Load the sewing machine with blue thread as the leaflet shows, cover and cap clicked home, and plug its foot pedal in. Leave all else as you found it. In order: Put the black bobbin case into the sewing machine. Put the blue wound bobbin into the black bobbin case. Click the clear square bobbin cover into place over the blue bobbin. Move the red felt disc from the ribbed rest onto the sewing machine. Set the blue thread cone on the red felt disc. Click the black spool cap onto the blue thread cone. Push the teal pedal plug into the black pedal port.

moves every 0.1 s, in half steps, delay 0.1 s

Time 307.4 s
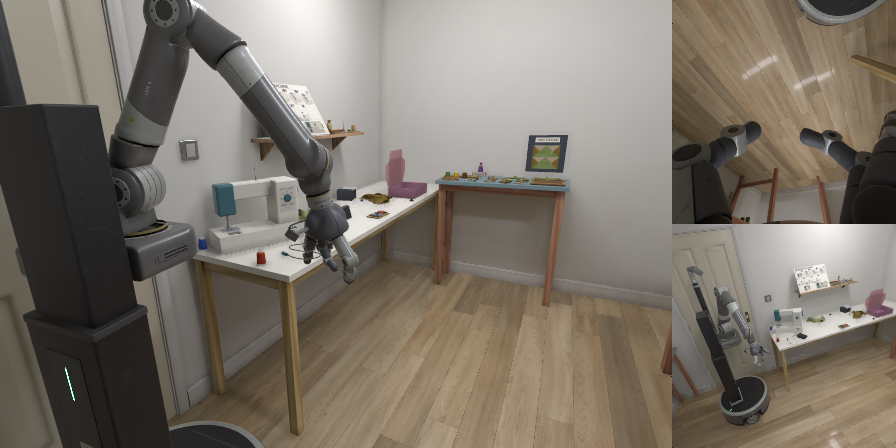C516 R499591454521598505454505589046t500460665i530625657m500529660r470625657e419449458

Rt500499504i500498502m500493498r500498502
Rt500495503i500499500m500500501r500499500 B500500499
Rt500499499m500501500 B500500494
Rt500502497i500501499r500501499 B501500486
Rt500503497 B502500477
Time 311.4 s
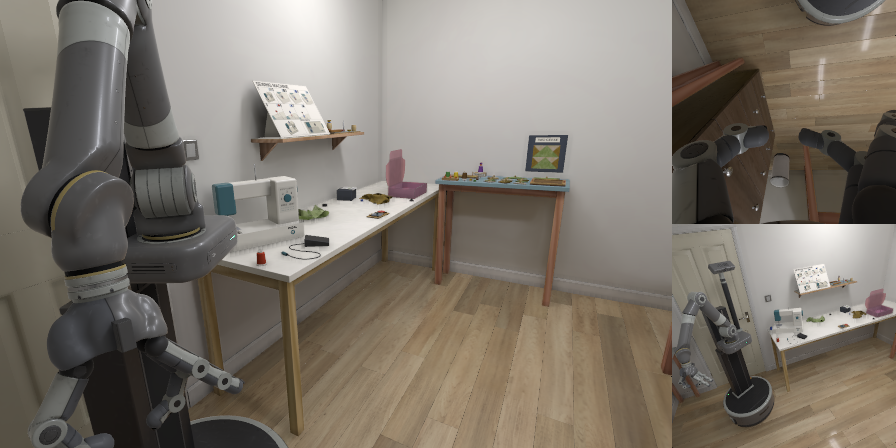C516 R437590336512598482567505574036t500469658i530623658m500528660r470623658e414449413

B528500521
R502500501 B531501524
B535501526
B538501527
B541501530
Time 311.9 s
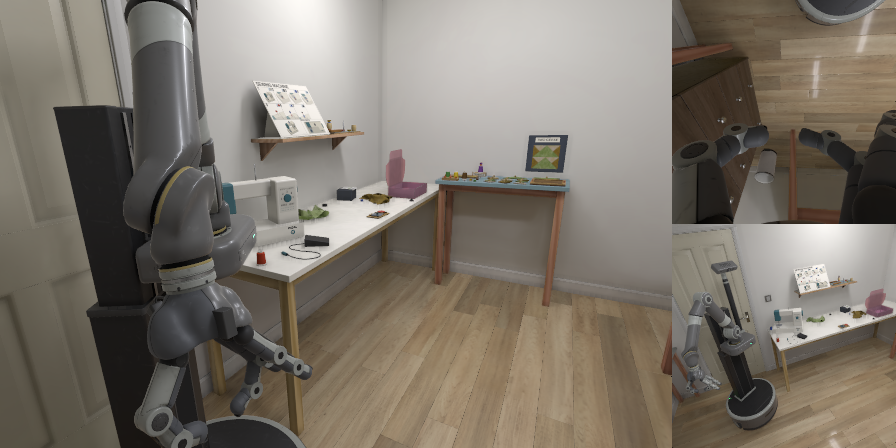C516 R463590341514598483560505579036t500469658i530623658m500528660r470623658e434449415

B544501534
B547501536
B550502538
B553502541
B556502542
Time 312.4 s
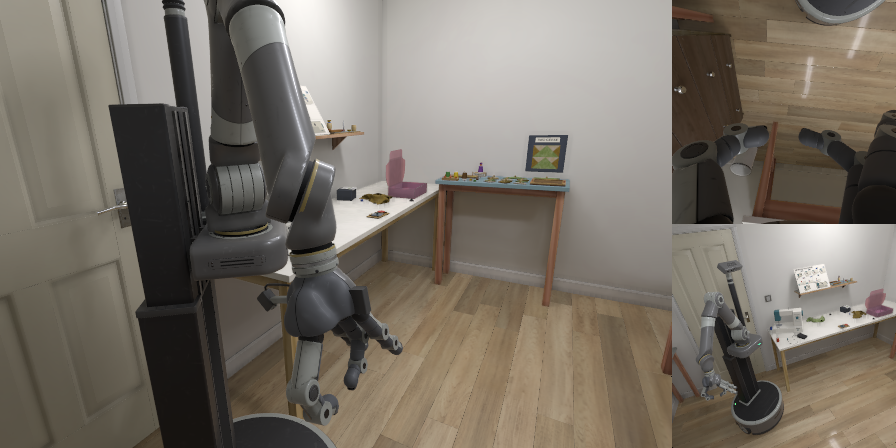C516 R502590352516598485550505587036t500469658i530623658m500528660r470623658e463449421

R502500501 B558502543
B560503546
B562503548
B564503548
B566503548
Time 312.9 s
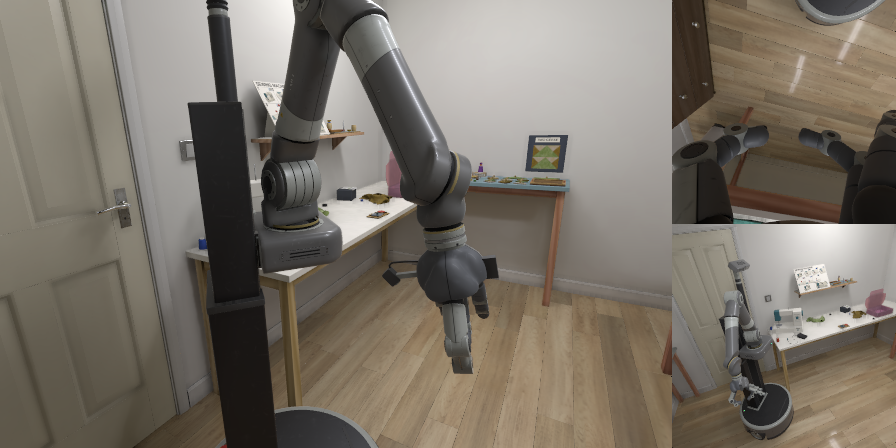C516 R551591374518598488534505594036t500469658i530623658m500528660r470623658e500449435

B568503551
B569504552
B571504554
B572504553
B573504554
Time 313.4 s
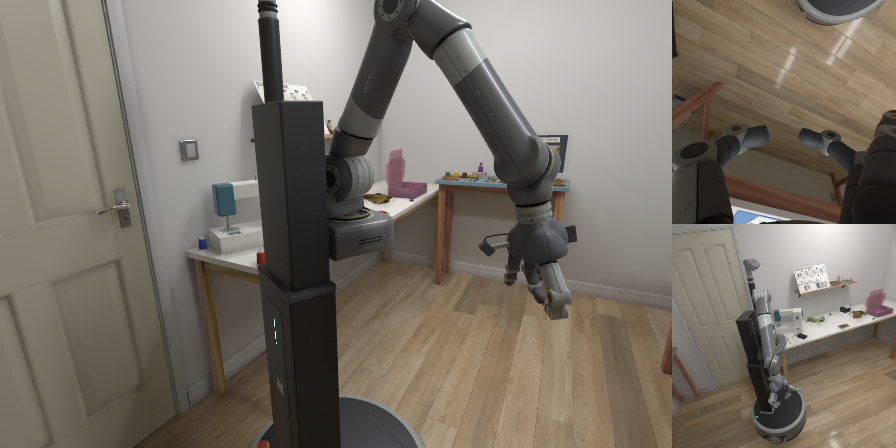C516 R601591409520598492514505599036t500469658i530623658m500528660r470623658e540449459

B573504555
B574504555
B575504555
B575504556
B575504557
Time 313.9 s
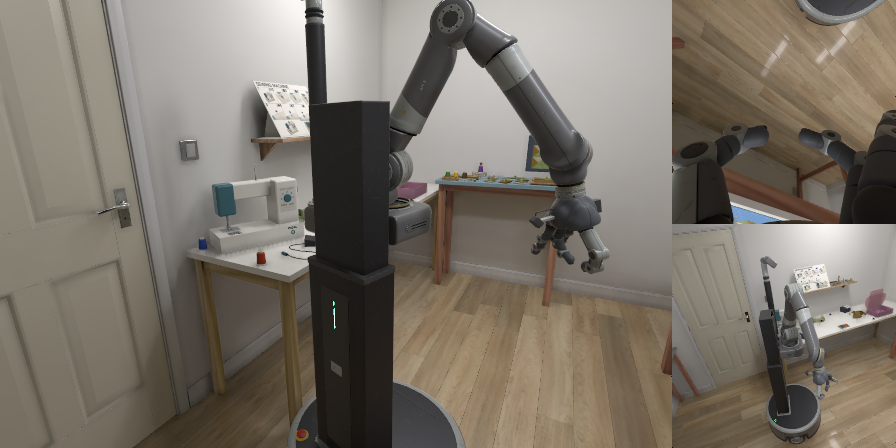C516 R647591458522598496493505600036t500469658i530623658m500528660r470623658e576449494

B575505557
B575505556
B574504553
B573504552
B572504554
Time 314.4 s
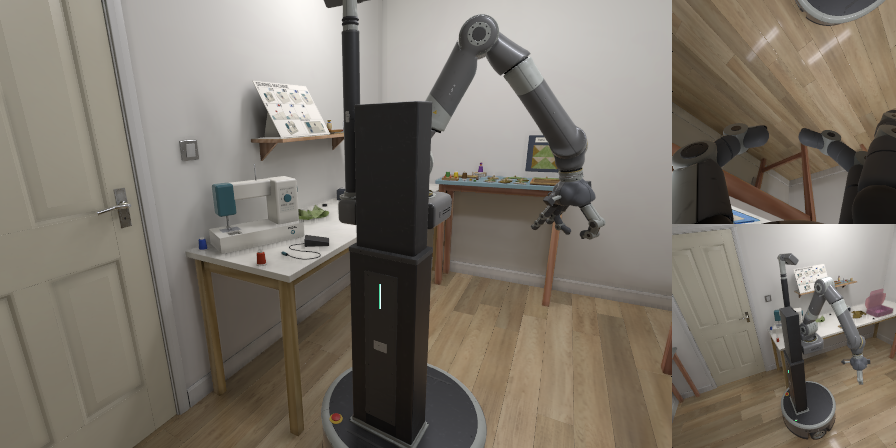C516 R681591517522598501471506596036t500469658i530623658m500528660r470623658e604449536

B571504553
B570504552
B569504550
B568504548
B566503547
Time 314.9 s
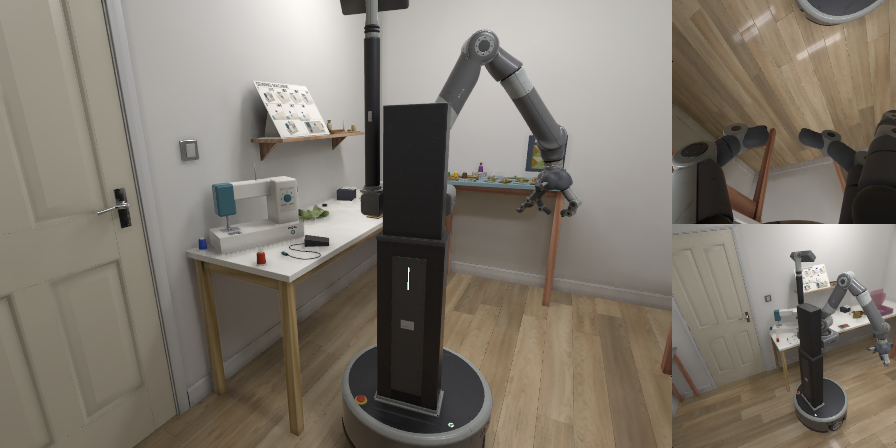C516 R701591578521598506452506587036t500469658i530623658m500528660r470623658e621449581

B563503545
B562503544
B560503542
B557503540
B554502538
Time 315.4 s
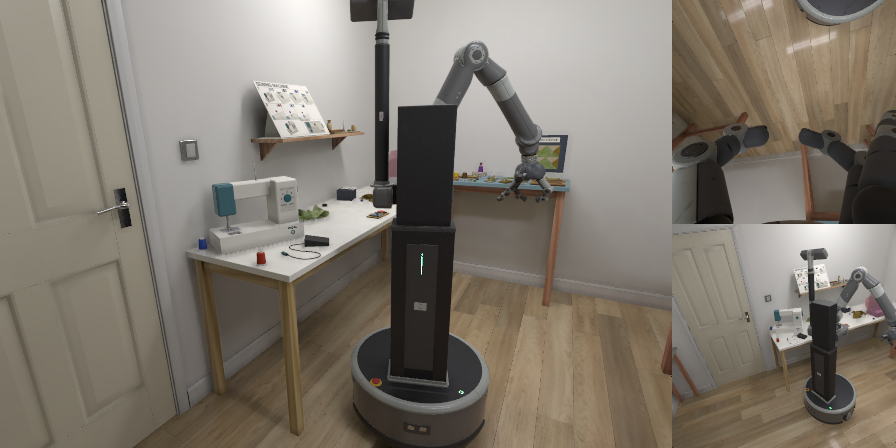C516 R707591636520598509436506577036t500469658i530623658m500528660r470623658e629449623

B552502535
B549502534
B547502532
B544501529
B540501526
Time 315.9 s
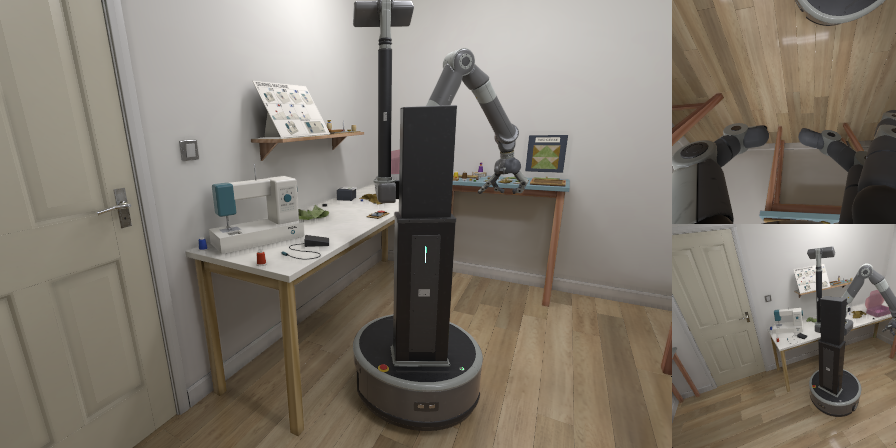C516 R704591682518598512425506566036t500469658i530623658m500528660r470623658e629449658

B537501525
B534501523
B530500520
B527500517
R501498496 B524500516
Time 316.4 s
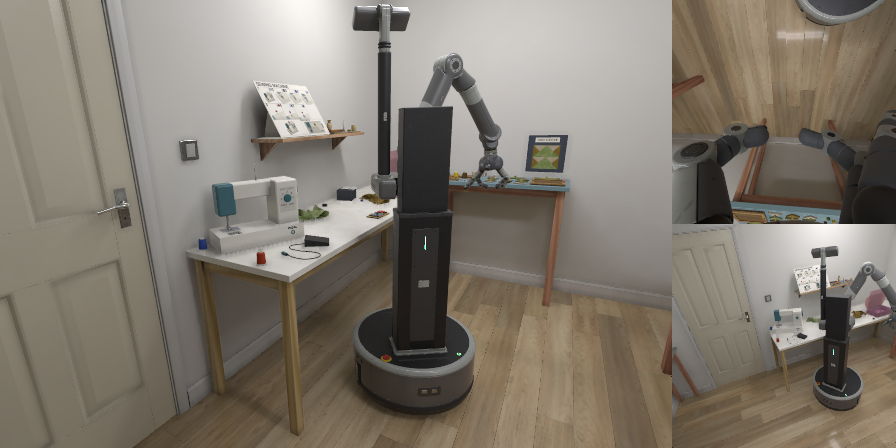C516 R699591714517598514419506558036t500469658i530623658m500528660r470623658e626449682

B520500514
B516500511
R501500498 B513500510
B509500508
B505500505
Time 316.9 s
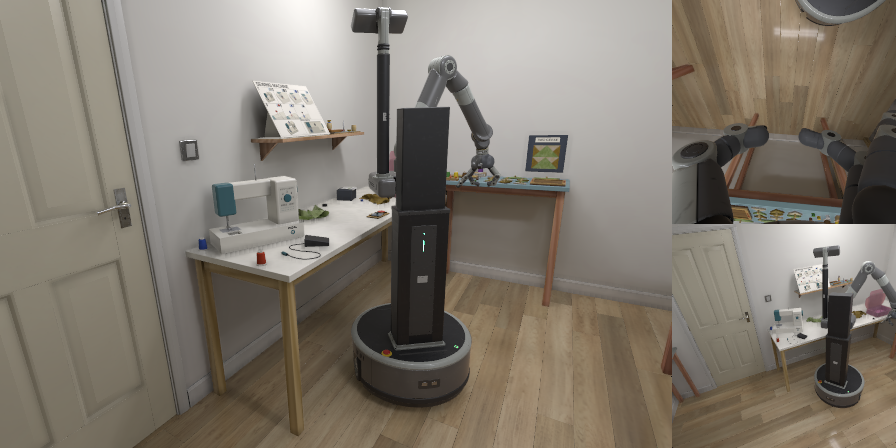C516 R695590729516598515416506554036t500469658i530623658m500528660r470623658e623449694

B502500504
B500500506
B500500510
B500500515
B500500519
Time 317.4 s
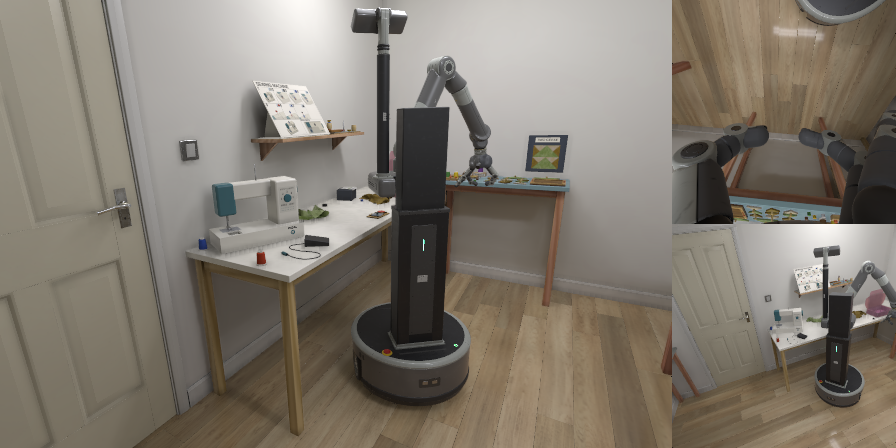C516 R693590733516598515415506552036t500469658i530623658m500528660r470623658e623449696

B500500524
B500500529
R499500502 B500500534
B500500538
B500500543
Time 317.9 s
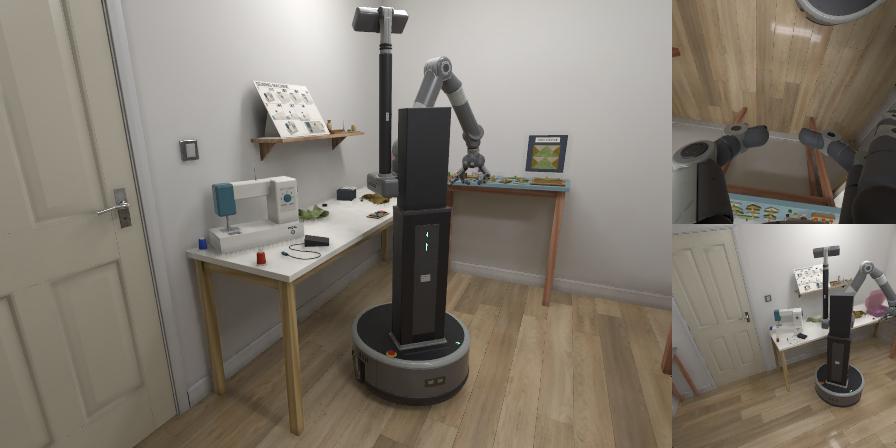C516 R687590742514598517411506545036t500469658i530623658m500528660r470623658e619449700

B500500547
B500500551
B499500555
B499500560
R498500499 B500500564
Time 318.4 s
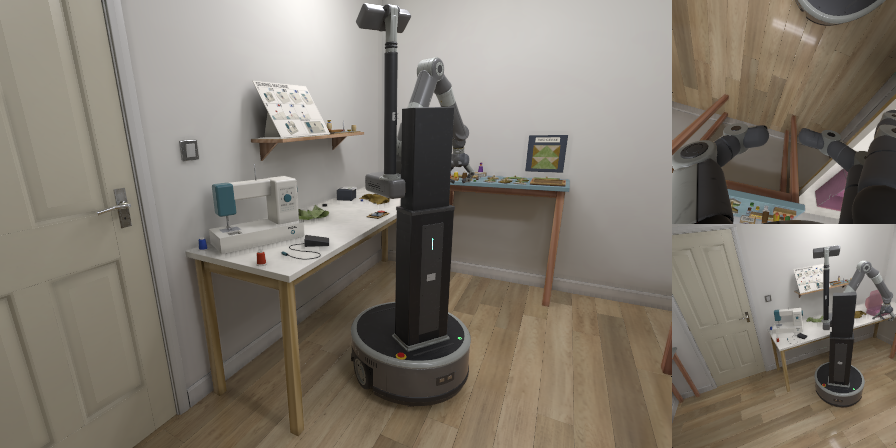C516 R669590760511598519404506527036t500469658i530623658m500528660r470623658e612449705

R497500500 B500500566
B500500569
B500500572
B500500576
B499500578
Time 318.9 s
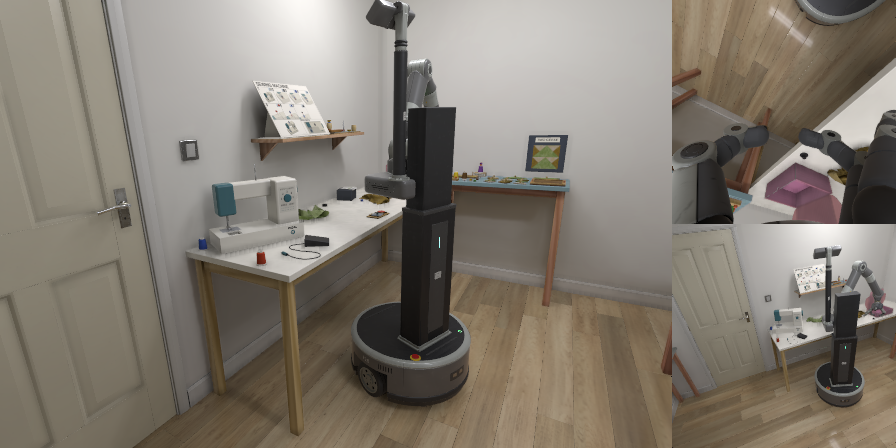C516 R645591777506598521400506504036t500469658i530623658m500528660r470623658e600449710

B499500579
B500500581
B500500583
B500500584
B500500585
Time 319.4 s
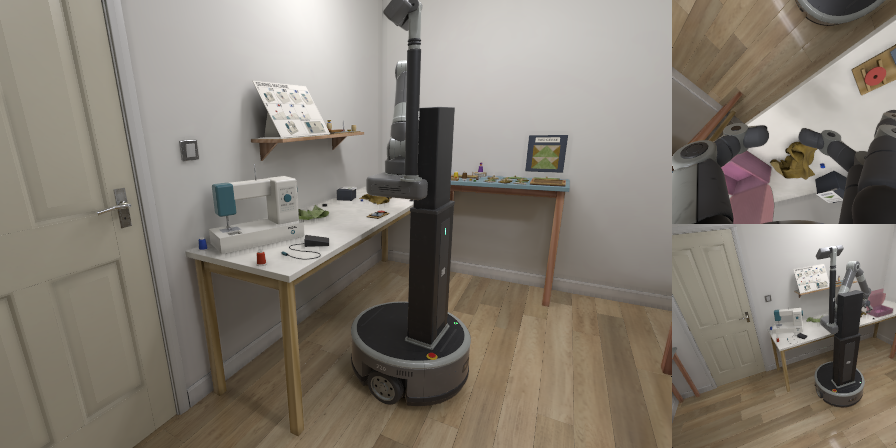C516 R608590789500598522404506474036t500469658i530623658m500528660r470623658e585449712

B500500585
B499500586
B499500585
B500500585
B500500584
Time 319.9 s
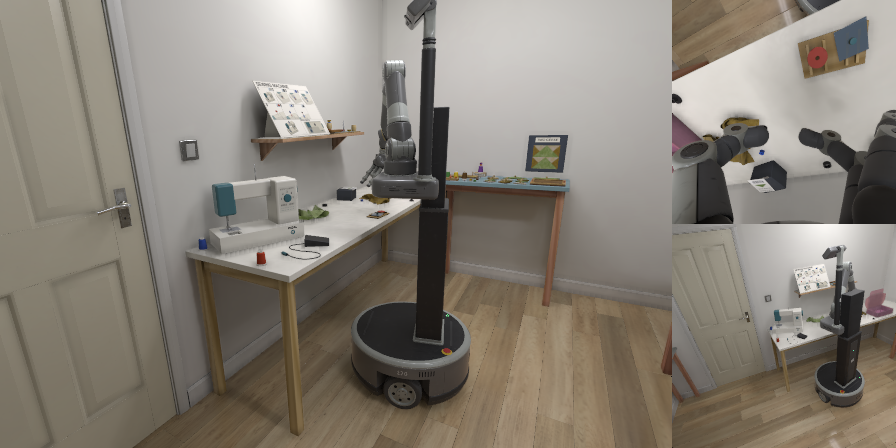C516 R562590788492598520419506441036t500469658i530623658m500528660r470623658e570449709

B500500583
B500500582
B500500580
B500500578
B499500575
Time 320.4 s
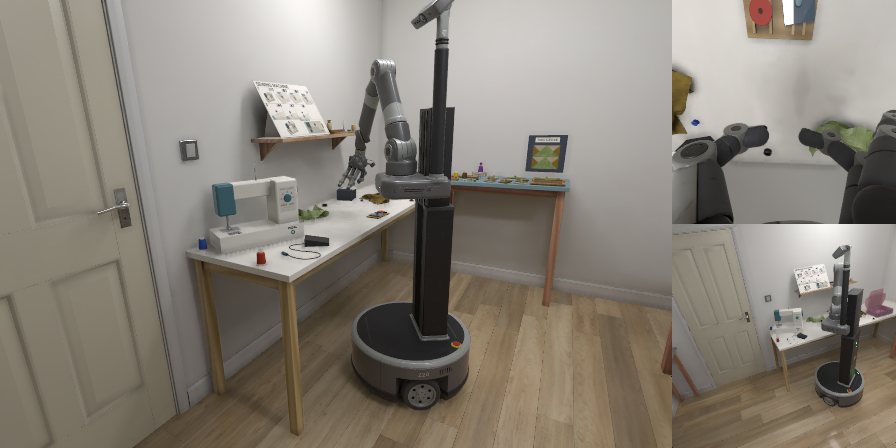C516 R524591774486598517442506419036t500469658i530623658m500528660r470623658e556449701

B499500572
B500500570
B500500567
B500500563
B500500559
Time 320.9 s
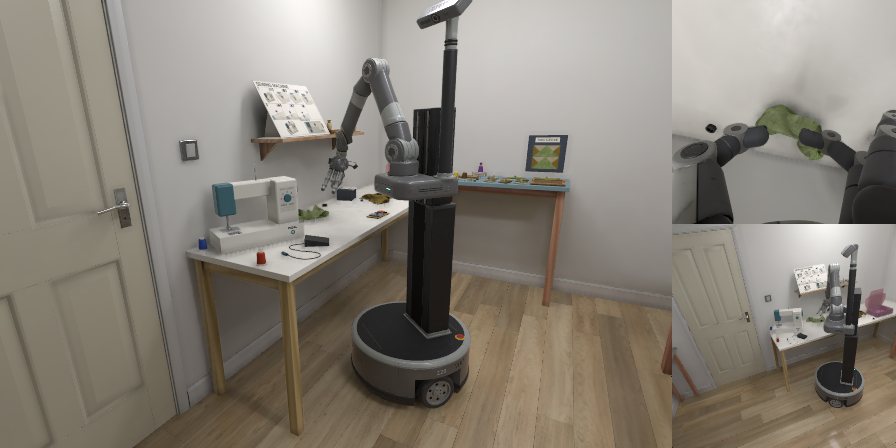C516 R496591753482598512466506406036t500469658i530623658m500528660r470623658e547449691

B500500556
B500500552
B500500547
B500500542
B500500539
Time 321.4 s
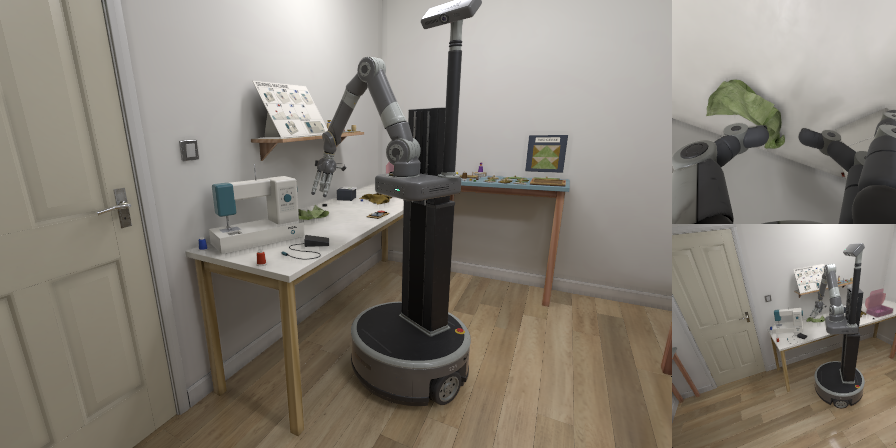C516 R480590732480598508486506401036t500469658i530623658m500528660r470623658e542449682

B500500534
R502500501 B500500529
R500500503 B500500523
B500500519
B500500514
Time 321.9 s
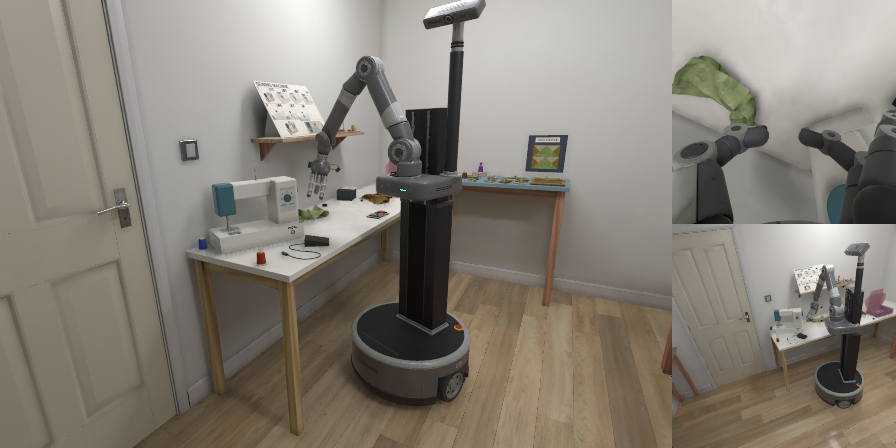C516 R472591719479598506498506400036t500469658i530623658m500528660r470623658e540449677

R502500501 B500500508
hold
hold
hold
R502502514500502500500
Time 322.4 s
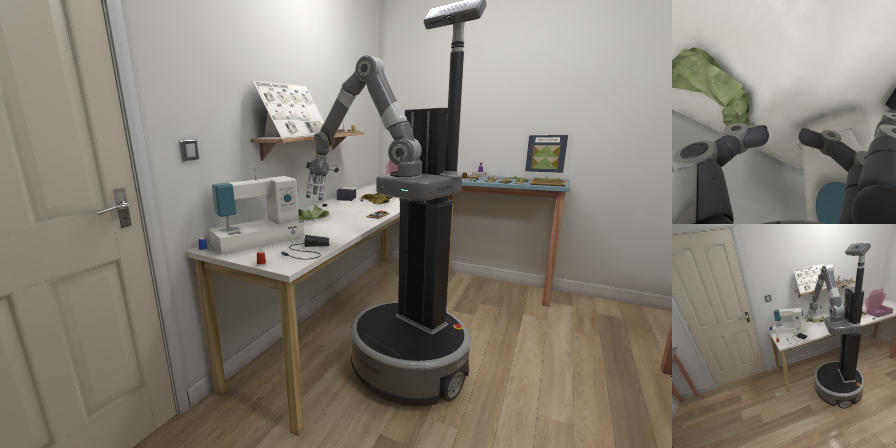C516 R471591716479598505501506400036t500469658i530623658m500528660r470623658e539449676

R504506532499506502500
R506510556498508503500
R509514576499510504500
R511518594499516504500
R513520608498518506500
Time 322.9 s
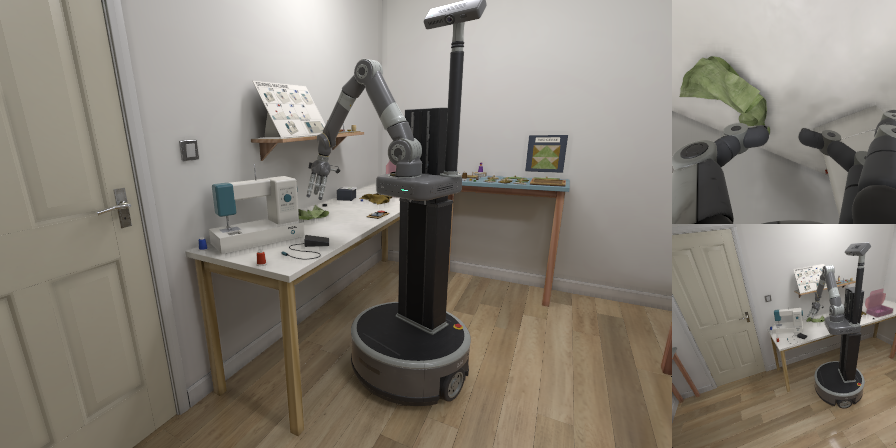C516 R473593730477597506494505400036t500469658i530623658m500528660r470623658e538451682

R513522615498518506500
R514522617498518506500
R513522615500518507500
R513524615500520507500
R510526616501520506500
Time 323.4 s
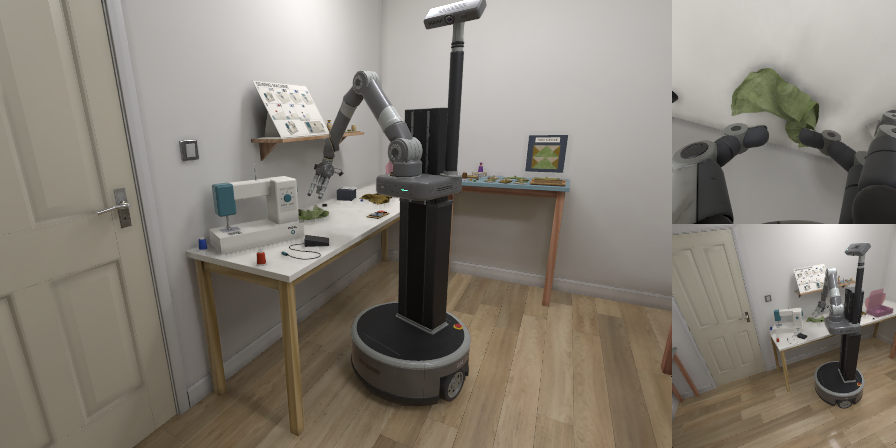C516 R476599762473596508476501403036t500469658i530623658m500528660r470623658e537460701

R508526615501520506500
R508528615501520508500
R507530616501520508500
R506532615503520507500e490564555
R501534612503522507500e486570549
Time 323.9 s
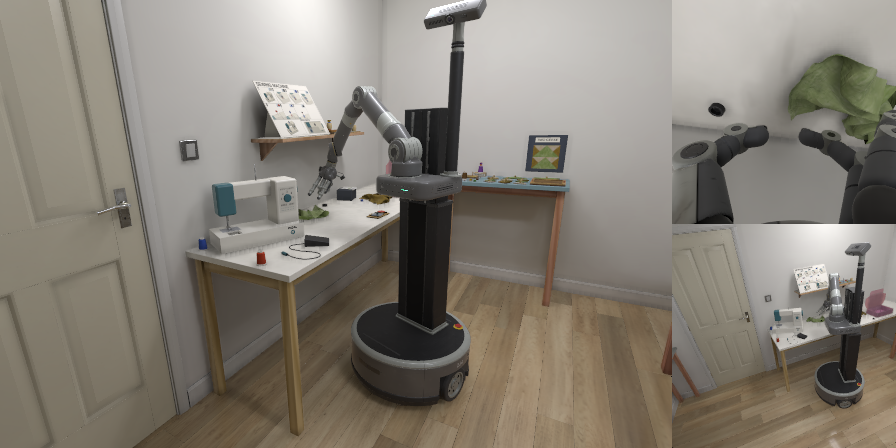C516 R479607794469594513458499409036t500469658i530623658m500528660r470623658e537475719

R496538608503522507500e488576551
R497540606503522507500e488582548
R495540595503520507500
R491540580504518505500
R490534565504516505500
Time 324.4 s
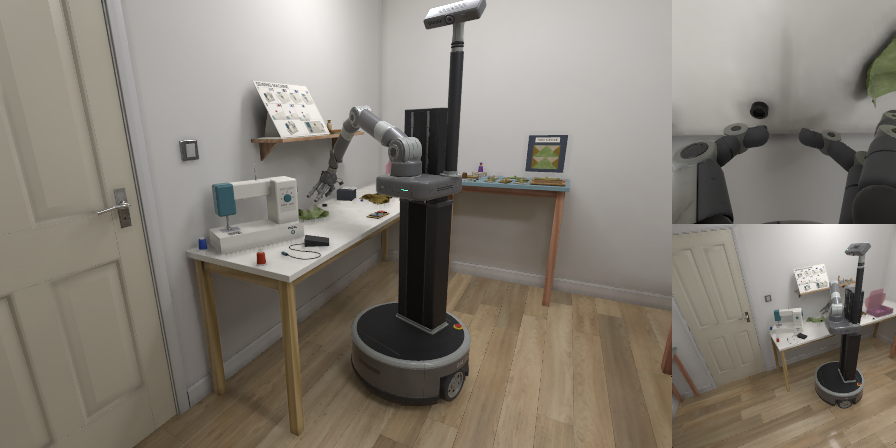C516 R479618823468593519441496419036t500469658i530623658m500528660r470623658e533497732

R491528550504514505500
R496518536505510504500
R495512524503506502500
hold
R499502502
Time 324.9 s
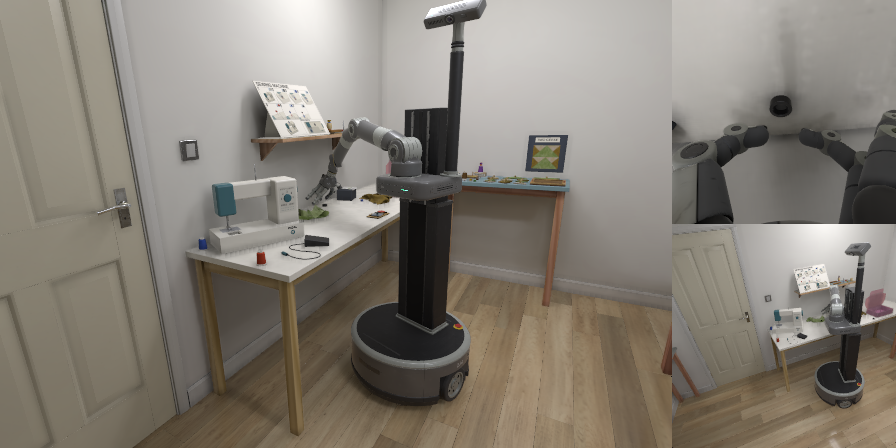C516 R477624834467591524434496425036t500469658i530623658m500528660r470623658e532512737

hold
hold
R500512500
R500526500
R502534501
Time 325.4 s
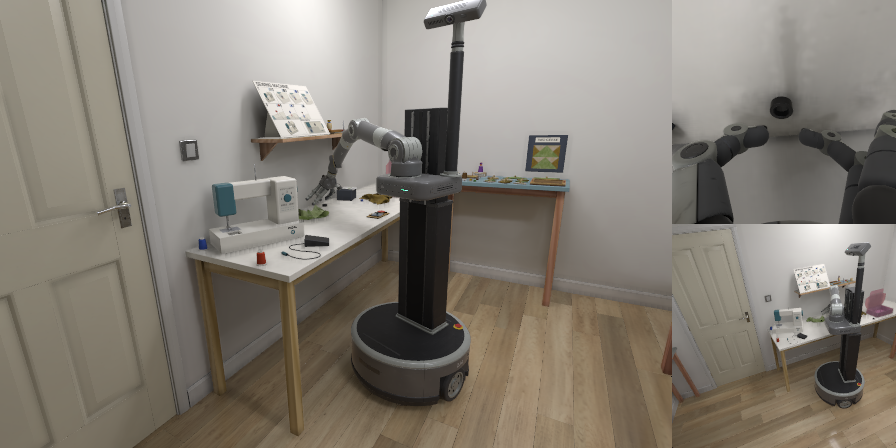C516 R477625834467591524434496425036t500469658i530623658m500528660r470623658e532513737

R502534501
R503530500
R501520498
R500510500
hold
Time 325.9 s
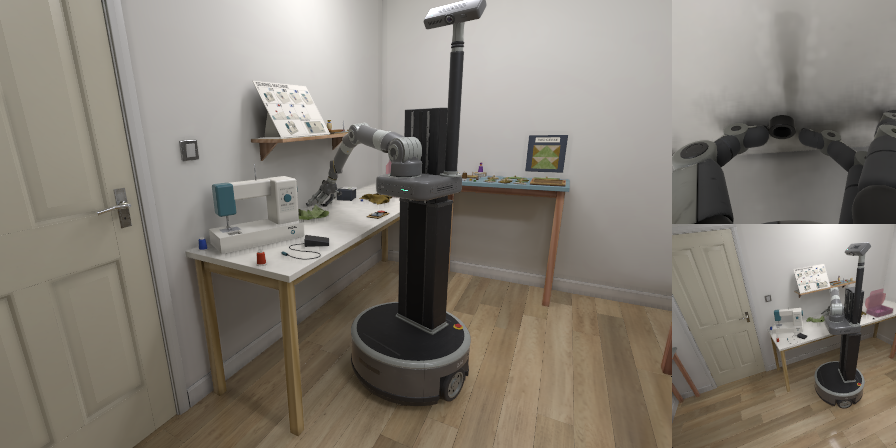C516 R477633834467591524434496425036t500469658i530624658m500528660r470623658e532519739

Ri500502498
hold
R501500498t500504500i500501499m500496500
R505496496503500500500t500505500m500495500
R506492495
Rt500504499m500495500
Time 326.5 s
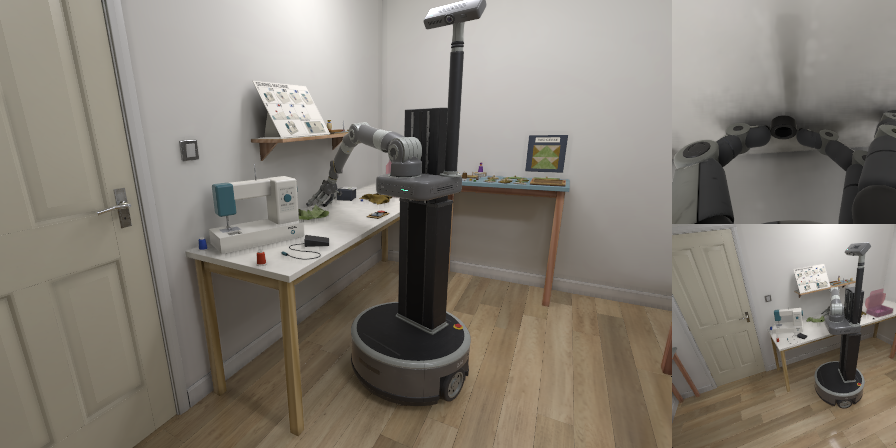C516 R478633834467591525434496425031t500471658i530624658m500526660r470623658e532518739

R501498498t500498500m500495500
Rt500499499m500499499r500501499
Rt500501498i500499501m500497498r500499501
Ri500495504r500495505
R502500501t500504499i500492506m500496499r500492506
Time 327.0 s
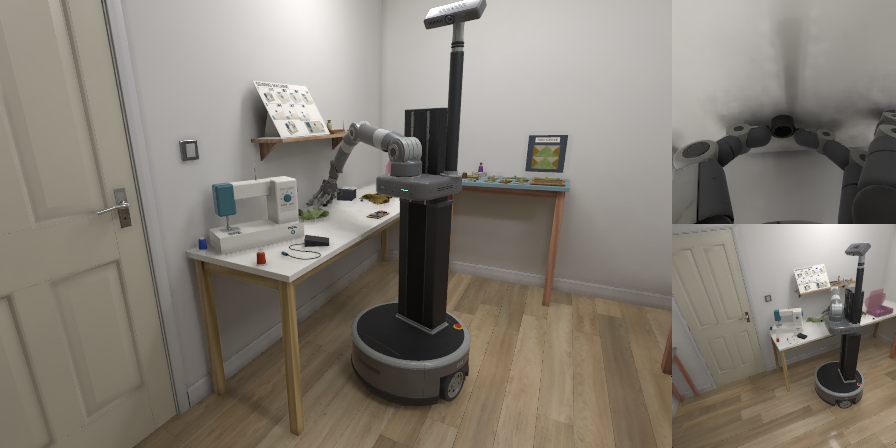C516 R478633833467591525434497425026t500473657i530622659m500522659r470622659e533516739

Ri500492506r500492506
Ri500492506r500492506
Ri500492506m500496499r500492505
R500502500501500498500t500503499r500492505
Ri500492506r500494504
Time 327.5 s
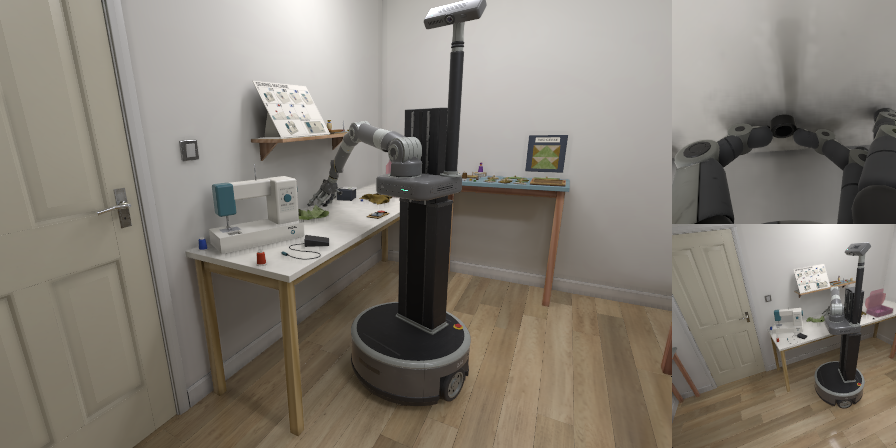C516 R479632833467591525434496425025t500474658i530617664m500522660r470610669e533516739

R502500501m500495498r500493504
R503488500
R503468492
R503446472
R503432448i500497502r500498501
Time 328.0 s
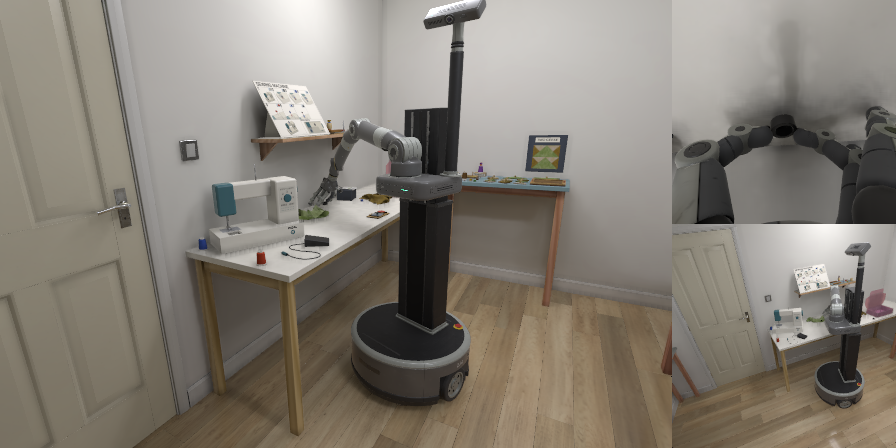C516 R479628832467591525434497425025t500474658i530610669m500522660r470602673e533513738

R503424421500498500500
R506424403498496499500
R509424393498496499500e511388434
R508426390498496499500
R507428391498496499500
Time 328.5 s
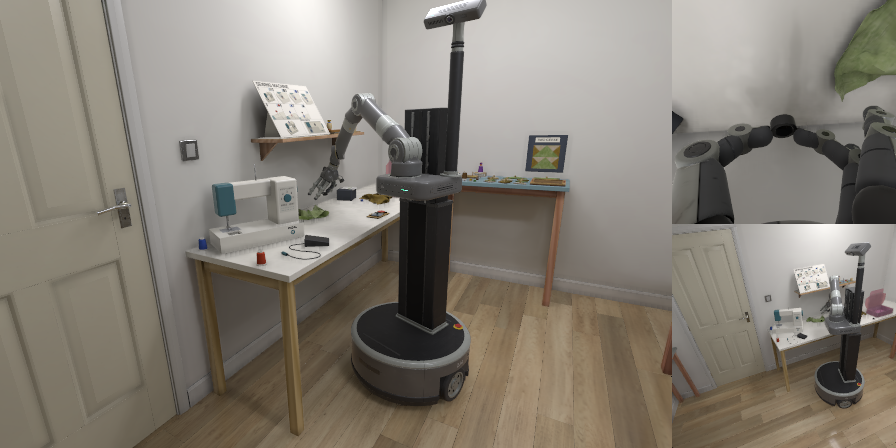C516 R480607808467591525435497424024t500474658i530608670m500522660r470600674e536483725

R505430390
R504432389498498499500
R502434385
R500438384496498499500
R499440386
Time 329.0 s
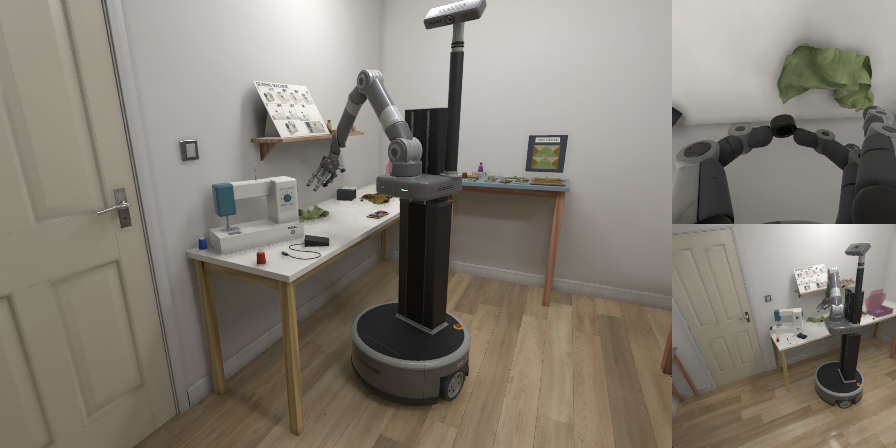C516 R481588777466591525437498422024t500474658i530608670m500522660r470600674e542459702

R499440386498498499500
R496442383
R492444381
R490448381
R485454381
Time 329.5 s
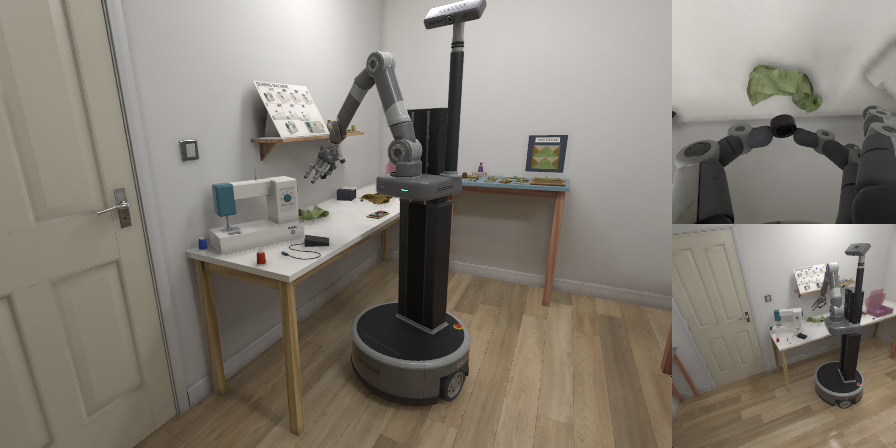C516 R480573745466591524438497422024t500474658i530608670m500522660r470600674e551445676

R482458378498502499500
R477460378
R474462375498504499500
R469468376498504499500
R463476377498506499500
